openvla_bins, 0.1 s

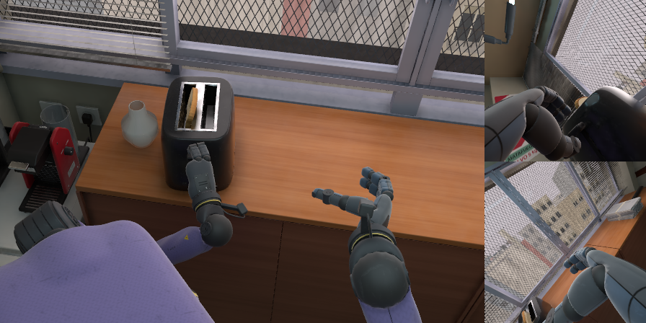R 162 39 896, -55 -43 71, 83 -22 51, 83, tips 17 -11 104, 26 92 107, 7 92 107. L -109 -2 1352, -33 -33 88, 11 92 38, 37, tips 16 -14 106, 26 -66 107, 7 -66 107. Camera 1176, 2 -67 -74

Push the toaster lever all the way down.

128 128 128 128 128 128 255 128 128 128 128 128 128 128 128 128 128 128 129 129 129 125 113 128 128 128 128 128 128 128 128 128
